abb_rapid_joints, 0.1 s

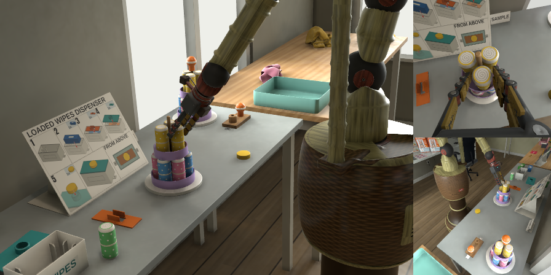R joints -37 -12 67 92 85 -16 119, 535 288 206, 61 11 -79, 16 -99 -1, 49. Torso joints 282. Camera -828 1301 901, 71 -59 -39, -65 -75 -5
MoveAbsJ [-37.4,-12.5,66.6,92.4,84.8,-16.5,119.0], vmax, fine, tool0;
g_MoveTo 48.7;
Set_torso [281.5];

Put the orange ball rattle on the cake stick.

MoveAbsJ [-37.4,-12.7,66.3,92.8,84.9,-16.4,118.8], vmax, fine, tool0;
g_MoveTo 50.5;
